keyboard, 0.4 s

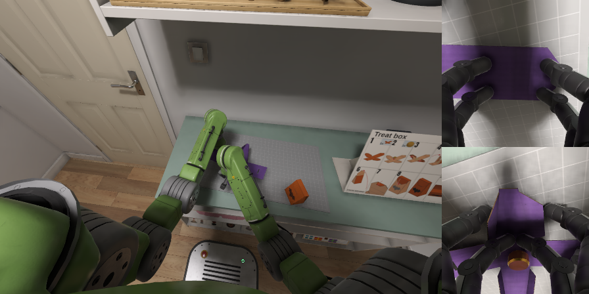R 58 701 338, 10 97 20, -89 0 45, 55, tips 18 -33 147, 18 38 147, -18 8 146, -18 -8 147. L -21 706 466, 1 100 1, -90 0 44, 50, tips 18 33 146, 18 -33 146, -18 -33 146, -18 33 146. Base. Camera 1526, 0 81 59, 100 0 0

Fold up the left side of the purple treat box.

R> x18 thumb 0 3 0 index 0 -9 0 L> z3
